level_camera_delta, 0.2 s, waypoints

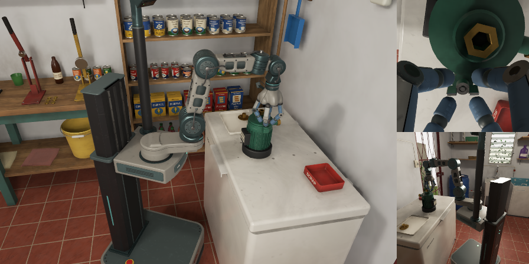R 317 703 1192, 0 100 0, 94 0 -35, 33, tips 0 -27 157, 28 0 157, 0 25 158, -25 0 158. Base. Camera 927, 0 54 84, 100 -1 0

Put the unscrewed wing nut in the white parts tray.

R500509500500501499492t500504500i495500500m500495500r505500500 B500500500
